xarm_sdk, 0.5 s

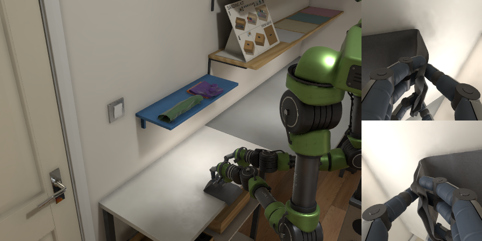R 487 -72 89, 62 7 -78, -78 19 -60, 0, tips 0 -9 146, 12 5 148, -12 5 148. L 483 21 90, 59 -24 -77, 80 8 59, 0, tips 0 8 147, 12 -4 148, -12 -5 148. Camera -189 1071 1093, 55 -67 -50, -76 -64 1
right.set_servo_cartesian([487.4, -71.8, 89.1, -142.5, 10.0, -96.3])
right.set_gripper_position(0)
right.move_thumb(0.0, -8.6, 146.4)
right.move_index(11.5, 5.5, 147.7)
right.move_middle(-11.5, 5.3, 148.0)
left.set_servo_cartesian([483.1, 20.6, 90.2, 142.4, 14.1, 85.2])
left.set_gripper_position(0)
left.move_thumb(0.0, 8.1, 146.8)
left.move_index(11.5, -3.8, 148.4)
left.move_middle(-11.5, -4.9, 147.8)

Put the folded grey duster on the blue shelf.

right.set_servo_cartesian([455.6, -73.6, 60.2, -143.4, 9.9, -96.2])
right.move_thumb(0.0, 5.2, 139.7)
right.move_index(11.5, -5.7, 142.8)
right.move_middle(-11.5, -6.6, 142.7)
left.set_servo_cartesian([451.4, 18.7, 61.2, 143.3, 14.2, 85.4])
left.set_gripper_position(4)
left.move_thumb(0.0, -6.6, 140.0)
left.move_index(11.5, 8.9, 142.6)
left.move_middle(-11.5, 6.0, 142.8)
